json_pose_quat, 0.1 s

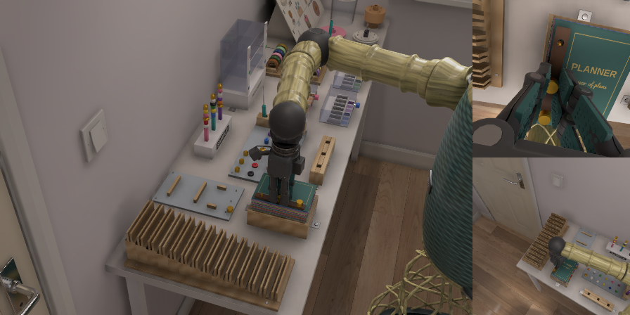R 546 28 120, 0 0 -100, -21 -98 0, 13. Base. Camera 425 1061 1091, 17 -75 -64, -97 -23 1
{"arm": {"position": [0.546, 0.028, 0.120], "rotation": [0.001, -0.995, 0.103, 0.000], "gripper": 0.013}, "base": [0.000, 0.000, 0.000]}

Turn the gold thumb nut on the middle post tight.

{"arm": {"position": [0.546, 0.029, 0.118], "rotation": [0.001, -0.947, 0.321, 0.002], "gripper": 0.000}}
